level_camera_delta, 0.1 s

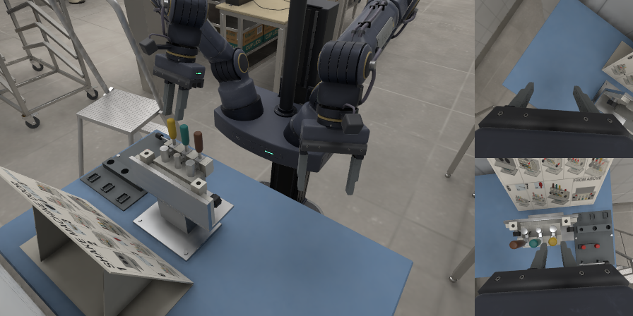R -147 416 637, -21 94 -28, -80 0 60, 27. L 168 444 430, -4 94 -34, -99 0 11, 80. Base. Camera 710, 0 66 75, 100 0 0

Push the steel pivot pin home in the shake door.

R479480518500500500500 L501500500 B500500500
